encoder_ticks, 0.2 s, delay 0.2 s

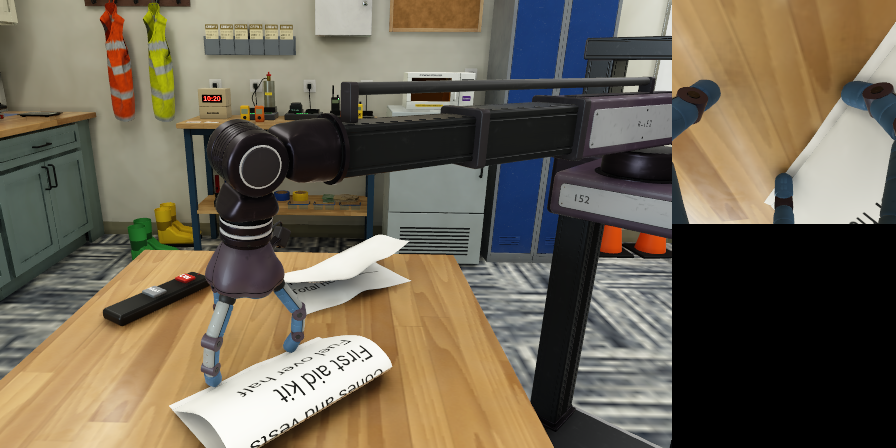R joints 11 192 192 -8 -89 -96, 855 -192 919, -1 -13 -99, 8 99 -13, 107, tips 0 -62 147, 51 28 146, -56 32 146. Torso joints 681. Camera 1148 289 1260, -65 -69 -31, -73 68 1
2174,192,192,1961,1034,951,107,0,-62,147,51,28,146,-56,32,146,681

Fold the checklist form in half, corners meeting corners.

2168,186,186,1954,1025,1015,109,0,-62,147,58,36,146,-49,31,147,682
